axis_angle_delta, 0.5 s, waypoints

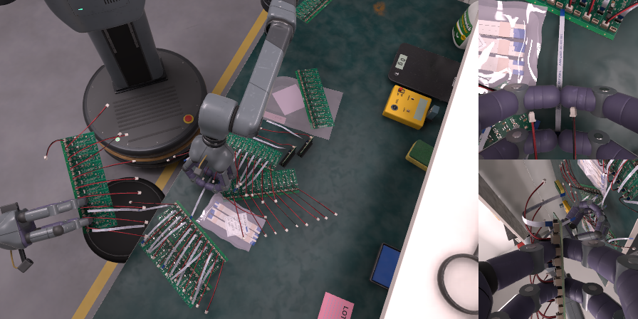R 734 -146 198, -1 99 -14, -41 -13 -90, 0, tips 22 -7 175, 22 9 175, -22 10 174, -22 -6 174. L 695 147 24, 24 -22 -94, -69 -73 -1, 0, tips 22 9 155, 22 -7 155, -22 -10 155, -22 10 155. Camera 1043 115 1006, -36 13 -92, 32 95 1

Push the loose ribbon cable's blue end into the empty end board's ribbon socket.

right position: 0.0 0.0 0.0; rotation: 0.26 0.92 -0.31 0.1; thumb: 0.0 3.9 -2.8; index: -0.1 -5.5 -4.7; middle: -0.1 -5.3 -4.3; ring: 0.0 4.9 -4.0
left position: 3.0 -2.9 1.3; rotation: -0.71 -0.71 0.00 8.2; thumb: 0.0 -0.3 -0.1; index: 0.0 0.4 -0.2; middle: 0.0 0.5 -0.2; ring: 0.0 -0.5 -0.2
